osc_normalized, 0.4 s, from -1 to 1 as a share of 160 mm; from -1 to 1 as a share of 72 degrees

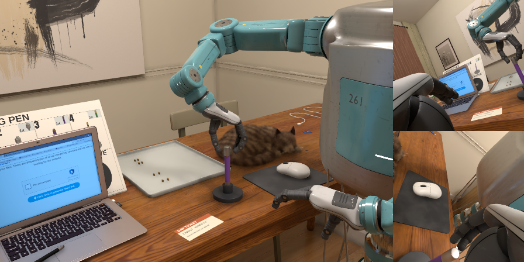R 325 -315 153, 0 1 -100, -89 45 0, 33, tips 15 23 124, 24 71 125, 7 71 125. L 342 27 113, 12 -66 -74, -61 54 -58, 96, tips 15 12 123, 21 -106 124, 4 -106 125. Base. Camera 823 566 535, -40 -86 -31, -90 43 -4

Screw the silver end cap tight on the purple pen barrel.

[-0.001, 0.006, 0.001, 0.000, -0.002, 0.666, 0.41, 0.004, 0.026, 0.000, 0.002, -0.023, 0.000, 0.000, -0.025, 0.000, 0.000, 0.000, 0.000, 0.000, 0.000, 0.000, -1.00, 0.000, 0.000, 0.000, 0.000, 0.000, 0.000, 0.000, 0.000, 0.000, 0.000, 0.000, 0.000]
